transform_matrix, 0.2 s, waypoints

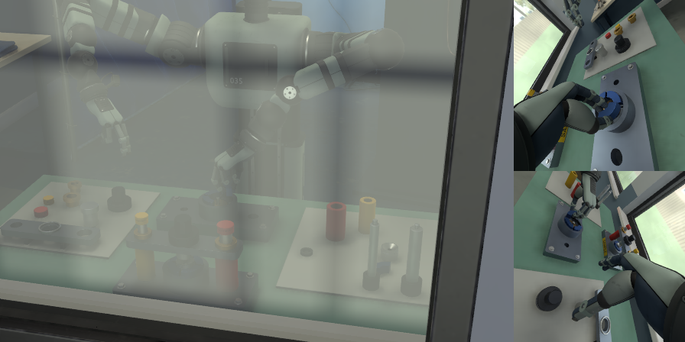R 449 -252 174, 0 0 -100, 59 80 0, 81, tips 13 -11 103, 20 89 104, 5 90 105, -8 34 55. L 437 18 90, -6 -7 -100, -58 82 -2, 12, tips 12 -25 104, 19 -50 106, 5 -51 105, -9 -36 47. Base. Camera 1944 450 844, -88 -21 -42, -23 97 -1
right matrix: -0.804 0.594 -0.003 0.449 0.594 0.804 -0.003 -0.252 0.001 -0.004 -1.000 0.174; gripper: 0.081; thumb: 0.013 -0.011 0.103; index: 0.020 0.089 0.104; middle: 0.005 0.090 0.105; ring: -0.008 0.034 0.055
left matrix: -0.815 -0.576 -0.061 0.437 -0.572 0.817 -0.069 0.018 0.090 -0.021 -0.996 0.090; gripper: 0.012; thumb: 0.012 -0.025 0.104; index: 0.019 -0.050 0.106; middle: 0.005 -0.051 0.105; ring: -0.009 -0.036 0.047
base: 0.000 0.000 0.000

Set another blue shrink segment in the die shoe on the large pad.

right matrix: -0.804 0.594 -0.004 0.449 0.594 0.804 -0.003 -0.253 0.001 -0.004 -1.000 0.173; thumb: 0.013 -0.010 0.103
left matrix: -0.825 -0.561 -0.063 0.438 -0.558 0.828 -0.066 0.017 0.090 -0.020 -0.996 0.084; gripper: 0.000; thumb: 0.014 -0.038 0.099; index: 0.018 -0.042 0.103; middle: 0.005 -0.044 0.102
